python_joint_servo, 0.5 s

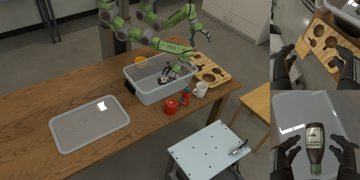R joints -28 39 36 12 42 -146 -66, 531 -36 798, -26 -43 -87, -86 51 0, 82, tips 18 -47 146, 18 50 147, -18 50 147, -18 -50 147. L joints 9 -17 80 74 48 -124 60, 581 258 1005, 60 2 -80, -73 -39 -56, 112, tips 18 64 147, 18 -64 147, -18 -64 146, -18 64 147. Torso joints 627. Base. Camera 1259 -1037 1939, -51 47 -72, 68 73 0
right.servo_j([-0.483, 0.676, 0.627, 0.207, 0.736, -2.548, -1.150])
right.gripper.move(0.082)
right.move_thumb(0.018, -0.047, 0.146)
right.move_index(0.018, 0.050, 0.147)
right.move_middle(-0.018, 0.050, 0.147)
right.move_ring(-0.018, -0.050, 0.147)
left.servo_j([0.154, -0.299, 1.399, 1.294, 0.833, -2.172, 1.051])
left.gripper.move(0.112)
left.move_thumb(0.018, 0.064, 0.147)
left.move_index(0.018, -0.064, 0.147)
left.move_middle(-0.018, -0.064, 0.146)
left.move_ring(-0.018, 0.064, 0.147)
torso.move(0.627)
base.move(0.000, 0.000, 0.000)

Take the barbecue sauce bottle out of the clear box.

right.servo_j([-0.472, 0.613, 0.628, 0.259, 0.711, -2.523, -1.179])
right.gripper.move(0.072)
right.move_thumb(0.018, -0.045, 0.146)
right.move_index(0.018, 0.041, 0.147)
right.move_middle(-0.018, 0.041, 0.147)
right.move_ring(-0.018, -0.041, 0.147)
left.servo_j([0.154, -0.301, 1.406, 1.288, 0.831, -2.169, 1.049])
left.gripper.move(0.113)
left.move_index(0.018, -0.065, 0.146)
left.move_ring(-0.018, 0.065, 0.147)
